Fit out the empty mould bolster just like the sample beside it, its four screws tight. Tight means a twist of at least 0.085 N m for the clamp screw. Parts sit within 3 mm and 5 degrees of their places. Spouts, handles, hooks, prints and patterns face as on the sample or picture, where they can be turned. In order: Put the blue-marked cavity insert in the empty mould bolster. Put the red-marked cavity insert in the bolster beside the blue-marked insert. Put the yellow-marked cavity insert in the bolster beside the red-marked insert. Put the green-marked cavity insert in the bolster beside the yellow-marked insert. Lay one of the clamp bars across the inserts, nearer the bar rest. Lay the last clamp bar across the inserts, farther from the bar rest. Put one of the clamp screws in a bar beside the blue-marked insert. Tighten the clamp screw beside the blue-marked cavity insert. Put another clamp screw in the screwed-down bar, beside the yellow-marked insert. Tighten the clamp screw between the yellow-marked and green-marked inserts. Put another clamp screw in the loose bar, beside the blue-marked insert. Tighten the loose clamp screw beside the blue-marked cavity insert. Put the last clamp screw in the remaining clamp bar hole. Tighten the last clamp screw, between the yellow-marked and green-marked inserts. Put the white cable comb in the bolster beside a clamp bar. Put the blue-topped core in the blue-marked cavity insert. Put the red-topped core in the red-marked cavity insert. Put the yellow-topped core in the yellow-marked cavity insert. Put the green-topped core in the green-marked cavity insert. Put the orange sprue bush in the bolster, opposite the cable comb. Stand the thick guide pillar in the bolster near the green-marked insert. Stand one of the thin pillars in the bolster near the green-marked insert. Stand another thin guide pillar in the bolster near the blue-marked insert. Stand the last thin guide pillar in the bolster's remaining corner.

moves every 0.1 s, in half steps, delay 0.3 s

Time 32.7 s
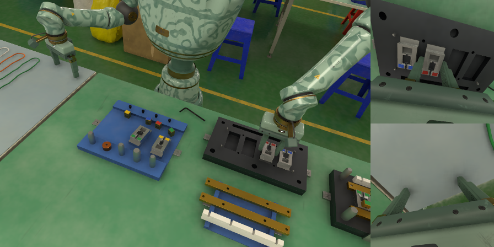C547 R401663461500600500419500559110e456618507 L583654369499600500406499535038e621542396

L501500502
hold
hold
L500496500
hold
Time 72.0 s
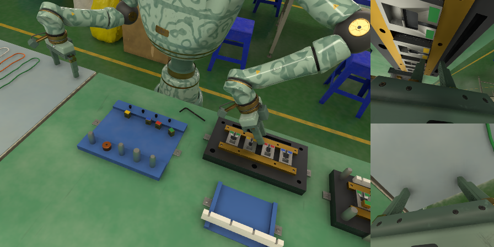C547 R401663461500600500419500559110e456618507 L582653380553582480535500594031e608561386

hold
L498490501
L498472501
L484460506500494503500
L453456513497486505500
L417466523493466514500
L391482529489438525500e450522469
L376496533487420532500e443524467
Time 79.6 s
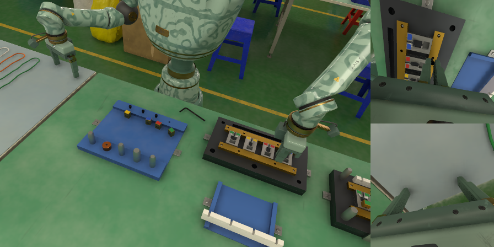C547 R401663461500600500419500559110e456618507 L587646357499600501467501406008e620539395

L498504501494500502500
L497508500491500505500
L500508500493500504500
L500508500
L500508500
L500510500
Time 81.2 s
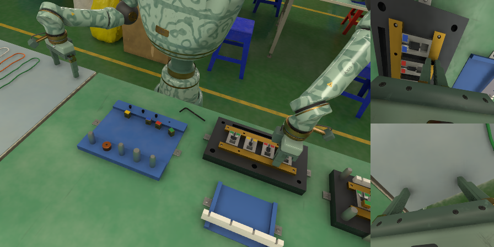C547 R401663461500600500419500559110e456618507 L586652357497600496467495406008e620542394

L501502502503620497500
L501502502502620499500
L501502502500618500500
L501502502500618500500
L500502500502620499500
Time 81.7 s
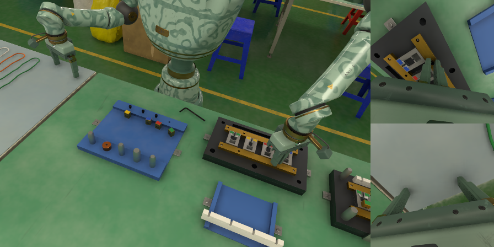C547 R401663461500600500419500559110e456618507 L586652357499600500402499479008e619543394

L500502500500620497500
L500502500500618500500
L500502500500620500500
L498502501500620500500
L498502501500620500500
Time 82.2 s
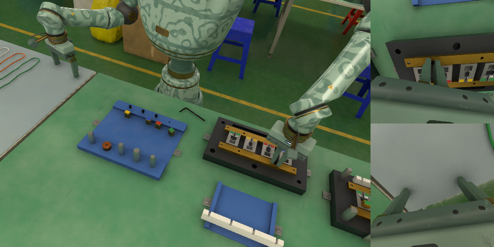C547 R401663461500600500419500559110e456618507 L586652357499600500436499577008e619543393

L498502501500618500500
L498502501500618500500
L498502501500620500500
L498502501500620500500
L498502501500620500500
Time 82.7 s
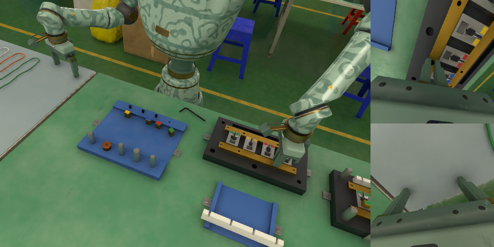C547 R401663461500600500419500559110e456618507 L586652357500600500540500592008e619543393

L500502503500620500500
L500502503500620500500
L500502503500618500500
L500502503502616499500
L500502503502608499500
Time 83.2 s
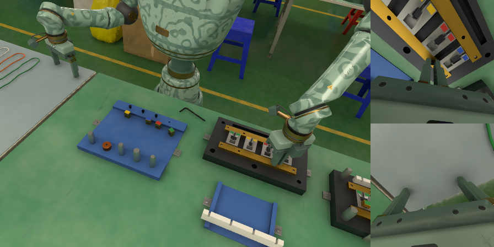C547 R400663461500600500420500559110e456618507 L586652357499600500600501504008e619543393

L500502503500592500500
L500502503500554500500
hold
L501502502500504500500
hold
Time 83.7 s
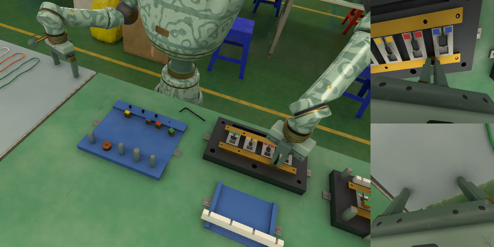C547 R401663461500600500419500559110e456618507 L586652357499600500569500428008e619543393

hold
L501502502502450499510
L501500502501402502507
L498500501500382500500
L499500498500380500500
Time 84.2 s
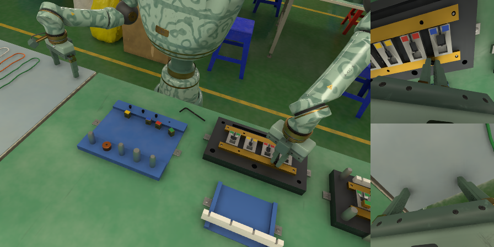C547 R401663461500600500419500559110e456618507 L586652357500600500578500437018e619543393

L500498500500382500500
L500498506500382500500
L500498503500380500500
L500498500500380500500
L500498497500382500500
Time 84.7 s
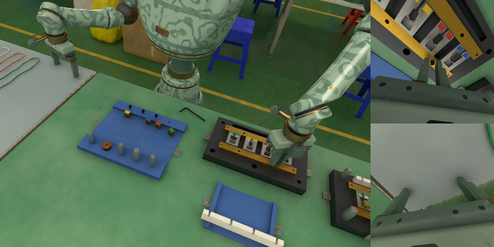C547 R401663461500600500419500559110e456618507 L586652357499600500591500541015e619543393

L500498500500382500500
L500500503500380500500
L501500502500382500500
L500498500500382500500
L500498500500380500500
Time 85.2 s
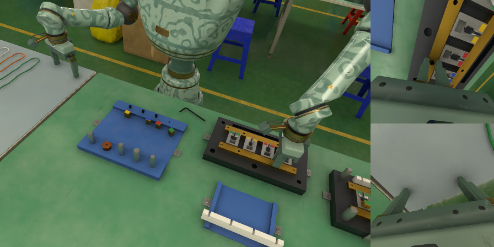C547 R401663461500600500419500559110e456618507 L586652357499600500503500600015e619542393

L500500500500380500500
L500500500500382500500
L498500501500382500500
L498500501500382500500
L500500500498380501500
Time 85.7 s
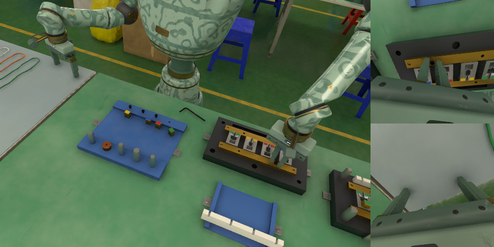C547 R401663461500600500419500559110e456618507 L586652357500600500412500547015e619542393

L500498500498382501500
L500498500500382500500
L500500500500384500500
L501500502500394500500
L501500502500410500500
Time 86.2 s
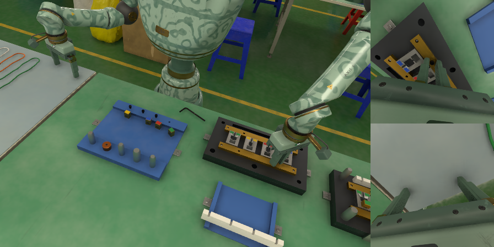C547 R401663461500600500419500559110e456618507 L586652357500600500419500442015e619542393

L500498500500446500500
hold
hold
hold
L500500500500550500485
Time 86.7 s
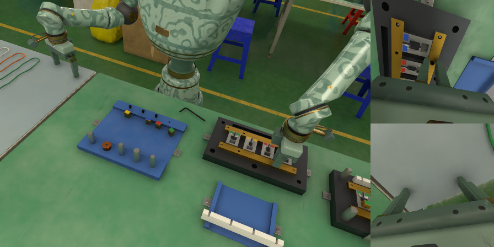C547 R401663461500600500419500559110e456618507 L586652357500600500470500404015e619542393

L500500500500598500500
L500500500500618500500
L500500500500618500500
L500500500500620500500
L500500500500620500500
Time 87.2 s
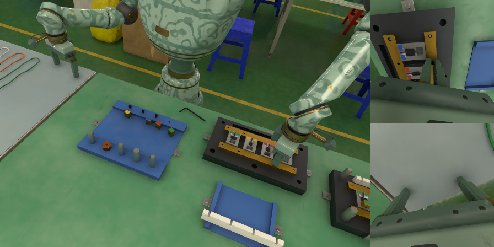C547 R401663461500600500419500559110e456618507 L586652357500600500423500436008e619542393

L500500500500620500500
L500500500500618500500
L500500500500618500500
L500500500500618500500
L500500500500618500500
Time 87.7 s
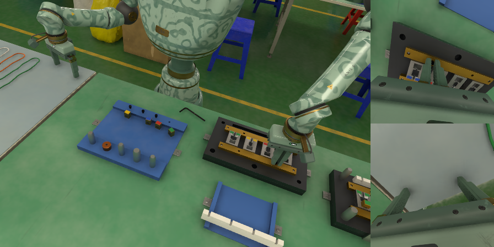C547 R401663461500600500419500559110e456618507 L586652357499600500409499542008e619542393

L500500500500618500500
L500500500500620500500
L500500500500620500500
L500500500499618498500
L500500500499618498500
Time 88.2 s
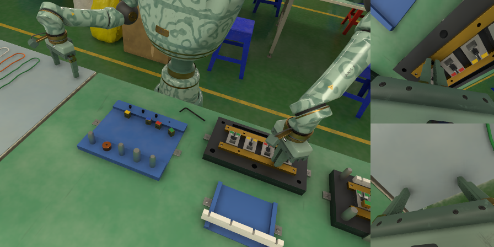C547 R401663461500600500419500559110e456618507 L586652357499600500497500600008e619542393

L500500500500618500500
L500500500500620500500
L500500500500618500500
L500500500500618500500
L500500500500620500500
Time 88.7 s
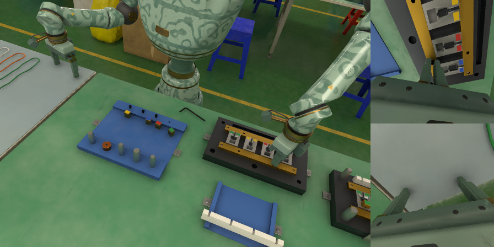C547 R401663461500600500419500559110e456618507 L586652357499600500588501547008e619542393

L500500500500616500500
L500500500500606500500
L500500500500590500500
L500500500500554500500
hold
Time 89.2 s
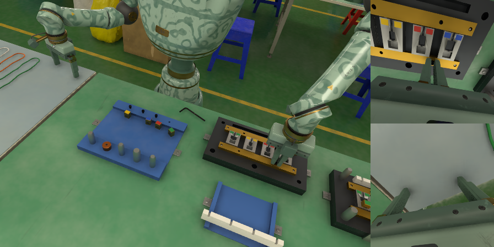C547 R401663461500600500419500559110e456618507 L586652357499600500584501445008e619542393

hold
hold
L500500500500450500510
L500500500500400500507
L501500502500382500500
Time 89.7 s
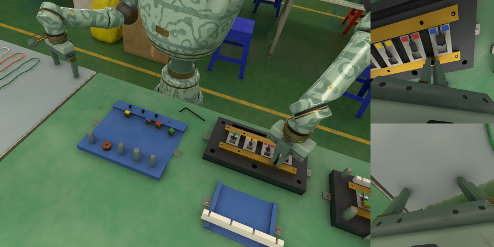C547 R401663461500600500419500559110e456618507 L586652357499600500568501427008e619542393

L500498503500382500500
L498498501500382500500
L500498500500382500500
L500500500500380500500
L500500500499380498500
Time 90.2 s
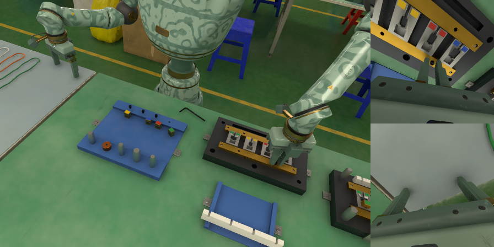C547 R401663461500600500419500559110e456618507 L586652357499600501598501520015e619542393

L500498500500382500500
L500498500500382500500
L501498502500382500500
L500500503500382500500
L500500500500382500500
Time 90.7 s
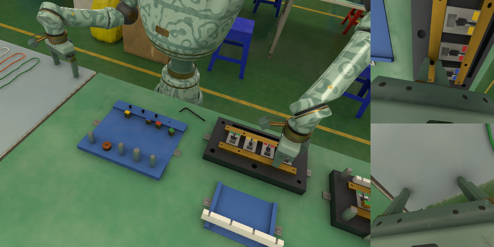C547 R401663461500600500419500559110e456618507 L586652357499600500525500597015e618542393

L500500500500382500500
L500498500500380500500
L498498501500380500500
L500500500500382500500
L500500500498382501500
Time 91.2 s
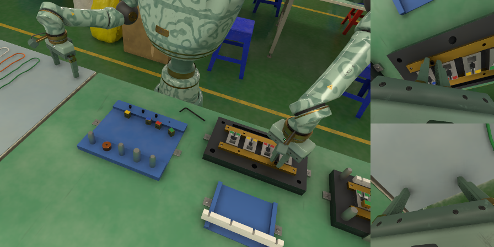C547 R401663461500600500419500559110e456618507 L586652357500600500424500565015e618542393

L500500500498380501500
L501498502500380500500
L500500503501382502500
L498500501500384500500
L500500500500394500500
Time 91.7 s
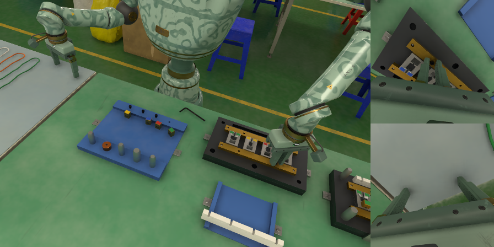C547 R401663461500600500419500559110e456618507 L586652357500600500408500461015e618542393

L500498500500410500500
L500498500500446500500
hold
hold
hold
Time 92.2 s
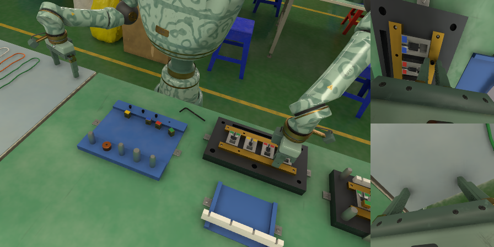C547 R401663461500600500419500559110e456618507 L586652357500600501469500405015e618542393

L500500500498550501486
L500500500500598500500
L501500502500618500500
L500498500500618500500
L500498500500618500500
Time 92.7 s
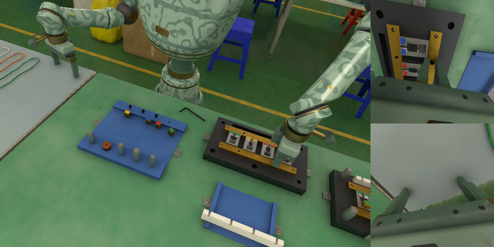C547 R401663461500600500419500559110e456618507 L586652357499600500439500421008e618542393

L500498500500618500500
L500498500500618500500
L500498500500620500500
L500500500500618500500
L500500500500620500500
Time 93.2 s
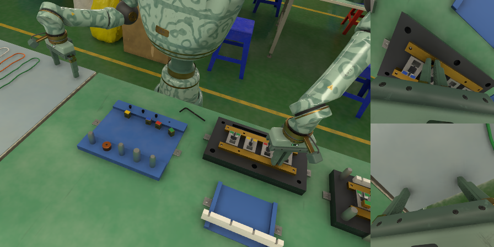C547 R401663461500600500419500559110e456618507 L586652357499600500402499520008e618542393

L500498500500618500500
L500498500500618500500
L500498500500618500500
L500498500500618500500
L500500500500620500500
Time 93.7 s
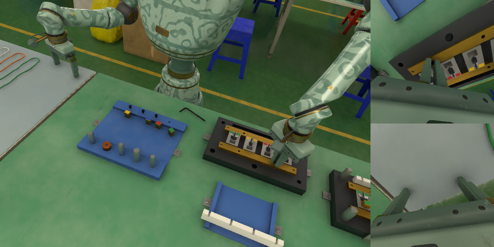C547 R401663461500600500419500559110e456618507 L586652357499600501474499597008e618542393

L500500500500620500500
L500498500498618501500
L498498501498618501500
L498498501500618500500
L498498501500620500500
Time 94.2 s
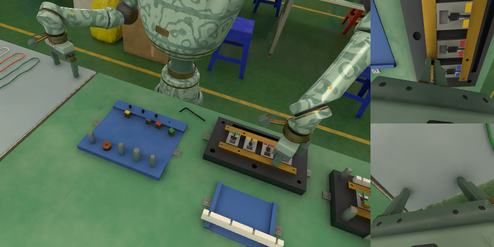C547 R401663461500600500419500559110e456618507 L586652357499600500575500566008e618542393

L500500500500620500500
L500500500500616500500
L500498500500606500500
L500498500500590500500
L500498500500554500500
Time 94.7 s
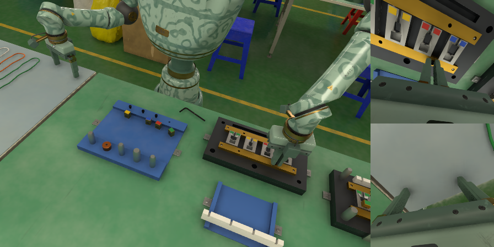C547 R401663461500600500419500559110e456618507 L586652357499600501593501462008e618542393

hold
hold
L500498500500500500500
hold
L500498500500492500510
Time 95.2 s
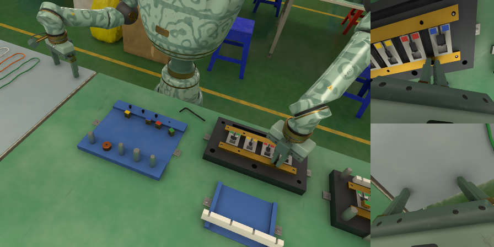C547 R401663461500600500419500559110e456618507 L586652357499600500568501427008e618542393

L500498500500450500507
L500498503500406500500
L500500503500386500500
L500500500500382500500
L500500500500382500500
L501498502500382500500
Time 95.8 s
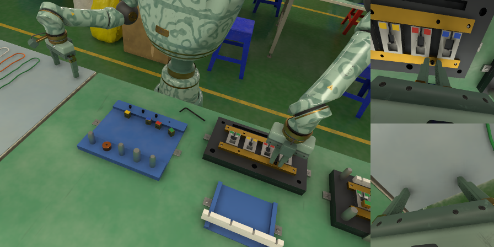C547 R401663461500600500419500559110e456618507 L586652357499600501597501476015e618542393

L501498502500380500500
L500498500500382500500
L500500500500382500500
L500500500500382500500
L500498500500382500500
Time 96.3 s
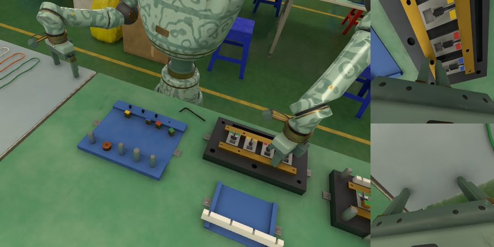C547 R401663461500600500419500559110e456618507 L586652357499600500564501577015e618542393

L500498503500380500500
L500500503500380500500
L500500500500380500500
L500498500500380500500
L500498500500382500500
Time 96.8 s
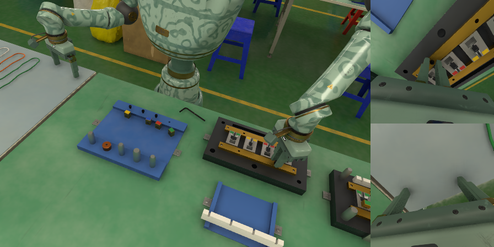C547 R401663461500600500419500559110e456618507 L587652357499600500460500592015e618541392

L500500500501382502500
L498500501501380502500
L498500501500380500500
L500500500500382500500
L501500502500382500500
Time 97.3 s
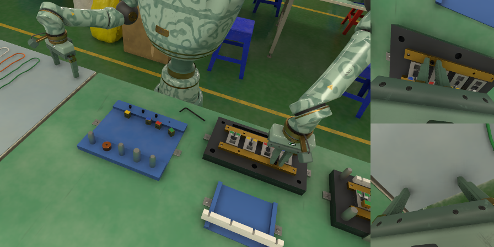C547 R401663461500600500419500559110e456618507 L586652357499600500400499504015e618542392

L501498502500382500500
L500498500500394500500
L500500500500412500500
L500500500500448500500
L500498500500482500500
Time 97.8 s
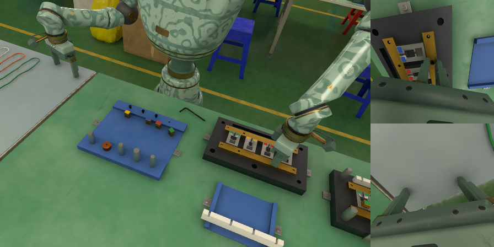C547 R401663461500600500419500559110e456618507 L586652357499600500449500414015e618542392

hold
hold
L500500500500550500492
L500500500500598500500
L500500500500618500500
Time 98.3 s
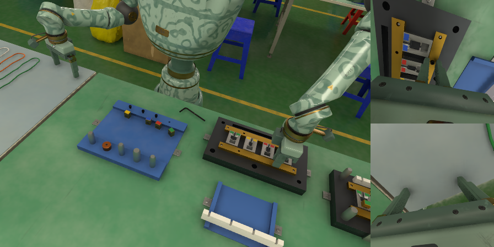C547 R401663461500600500419500559110e456618507 L586652357499600501470500405015e618542392

L498500501500620500500
L498500501500620500500
L500500500500618500500
L500500500500618500500
L500500500500618500500
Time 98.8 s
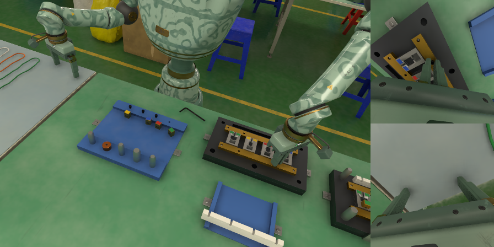C547 R401663461500600500419500559110e456618507 L586652357500600500403500476008e618542392

L500500500500618500500
L500500500500618500500
L500500500500620500500
L500500500500620500500
L500500500500618500500
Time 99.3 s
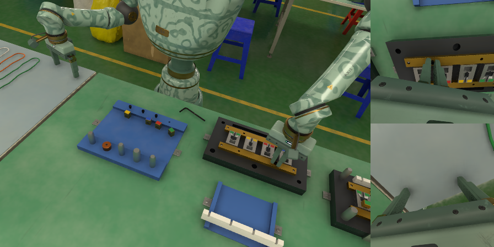C547 R401663461500600500419500559110e456618507 L586652357499600500435499576008e618542392

L500500500500618500500
L500500500499620498500
L500500500499618498500
L500500500500618500500
L500500500500620500500
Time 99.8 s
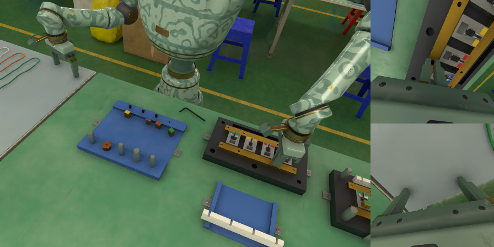C547 R401663461500600500419500559110e456618507 L586652357499600500540500592008e618542392

L500500500500618500500
L500500500500618500500
L500500500500618500500
L500500500500618500500
L500500500500608500500
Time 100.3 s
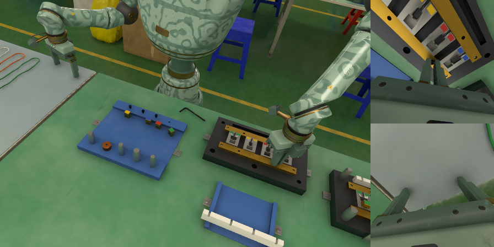C547 R401663461500600500419500559110e456618507 L586652357499600500600501505008e618542392

L500500500500588500500
L500500500500552500500
hold
hold
L500500500500500500500
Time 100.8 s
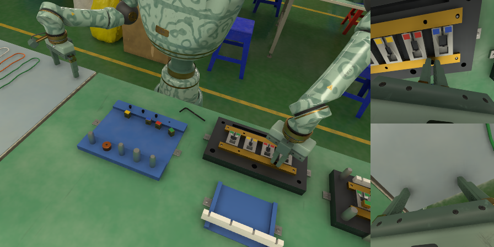C547 R401663461500600500419500559110e456618507 L587652357500600500569500428008e618542392

hold
L500500500500492500507
L500500500500450500500
L500500500500406500500
L500498503498386501500
L500498503498382501500
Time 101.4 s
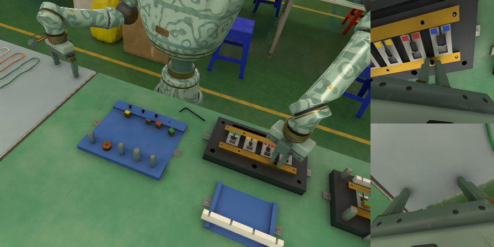C547 R401663461500600500419500559110e456618507 L586652357500600500579501439015e618542392

L501500502500382500500
L500500500500380500500
L500498500500380500500
L500498500500380500500
L500498500500382500500
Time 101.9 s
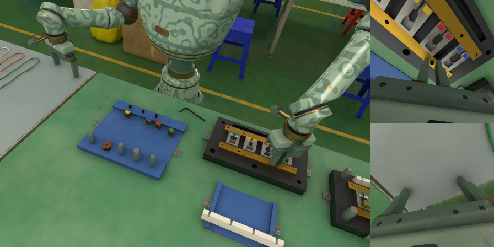C547 R401663461500600500419500559110e456618507 L587652357499600500591501541015e618542392

L500500500500382500500
L500500500500382500500
L498498501500382500500
L498498501500380500500
L500500500500380500500
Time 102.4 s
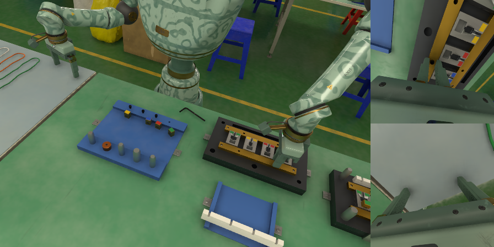C547 R401663461500600500419500559110e456618507 L587652357500600500504500600015e618542392

L500500500500382500500
L501500502498382501500
L501500502498382501500
L500498500500380500500
L500498500501380502500
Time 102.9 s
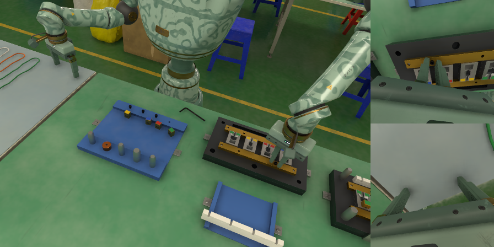C547 R401663461500600500419500559110e456618507 L586652357500600500412500547015e618541392

L500500500501382502500
L501500502500382500500
L498500501500384500500
L500498500500394500500
L500500500500412500500
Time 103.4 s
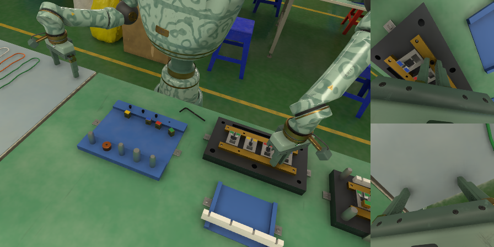C547 R401663461500600500419500559110e456618507 L587652357499600500419500442015e618542392

L500500500499448498500
L500500500500480500500
hold
hold
L500498500500546500492
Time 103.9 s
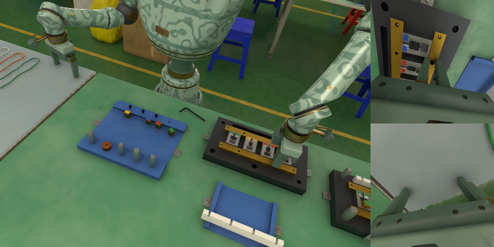C547 R401663461500600500419500559110e456618507 L587652357499600500471500404015e618542392

L500498500500592500500
L500498500500608500500
L500498500500608500500
L500498500500608500500
L498498501500608500497
